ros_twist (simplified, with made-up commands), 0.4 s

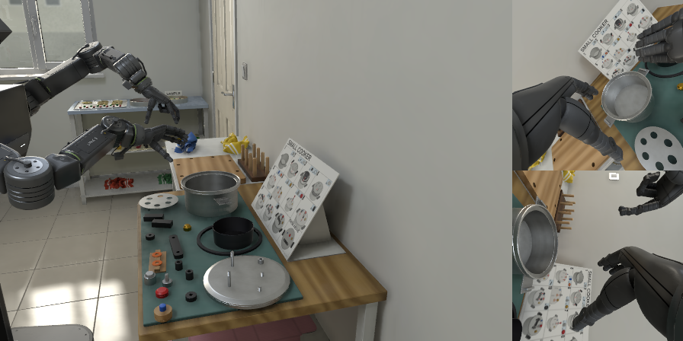R 614 -30 264, 82 -11 -57, 33 89 31, 81, tips 13 -10 103, 18 89 104, 3 90 105, -11 90 102, -24 88 86. L 553 134 320, 0 0 -100, -100 0 0, 81, tips 13 11 103, 20 -89 104, 5 -90 105, -8 -33 56, -18 -33 50. Base. Camera 748 -1264 624, 8 94 -33, 100 -9 0

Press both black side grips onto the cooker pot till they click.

right_twist: {linear: {x: -0.080, y: -0.043, z: -0.099}, angular: {x: 0.58, y: 1.29, z: -0.89}}
right_gripper: {position: 0.081}
right_thumb: {thumb_x: 0.000, thumb_y: 0.000, thumb_z: 0.000}
right_index: {index_x: 0.000, index_y: 0.000, index_z: 0.000}
right_middle: {middle_x: 0.000, middle_y: 0.000, middle_z: 0.000}
right_ring: {ring_x: 0.000, ring_y: 0.000, ring_z: 0.000}
right_little: {little_x: 0.000, little_y: 0.000, little_z: 0.000}
left_twist: {linear: {x: 0.000, y: -0.001, z: 0.000}, angular: {x: 0.00, y: 0.00, z: 0.00}}
left_gripper: {position: 0.081}
left_thumb: {thumb_x: 0.000, thumb_y: 0.000, thumb_z: 0.000}
left_index: {index_x: 0.000, index_y: 0.000, index_z: 0.000}
left_middle: {middle_x: 0.000, middle_y: 0.000, middle_z: 0.000}
left_ring: {ring_x: 0.000, ring_y: 0.000, ring_z: 0.000}
left_little: {little_x: 0.000, little_y: 0.000, little_z: 0.000}
cmd_vel: {linear: {x: 0.000, y: 0.000}, angular: {z: 0.000}}
